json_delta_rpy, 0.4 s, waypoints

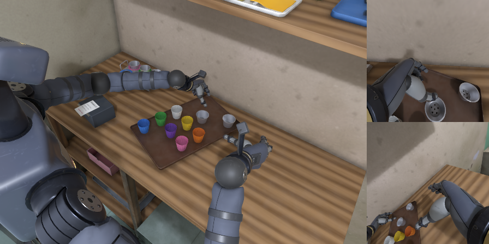R 576 -254 267, 45 76 -47, 81 -57 -14, 96, tips 15 -12 123, 21 106 124, 4 106 125, -13 107 122, -28 104 102. L 762 103 86, 32 -44 -84, -79 -61 1, 44, tips 15 -6 125, 15 -87 126, 6 -43 74, -10 -40 66, -22 -39 59. Base. Camera 92 -531 863, 45 53 -71, 78 -62 3

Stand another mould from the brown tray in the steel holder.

{"right": {"position": {"x": -0.2, "y": 0.0, "z": 0.1}}, "left": {"position": {"x": 22.0, "y": -126.2, "z": -0.7}, "rotation": {"roll": -4.0, "pitch": -3.6, "yaw": -1.2}, "grip": 0.45, "thumb": {"thumb_x": 0.0, "thumb_y": -0.6, "thumb_z": 0.0}, "index": {"index_x": 0.0, "index_y": 0.4, "index_z": 0.0}, "middle": {"middle_x": 0.0, "middle_y": 0.0, "middle_z": -0.3}, "ring": {"ring_x": 0.0, "ring_y": -0.4, "ring_z": -0.4}, "little": {"little_x": 0.4, "little_y": 0.2, "little_z": -0.7}}}
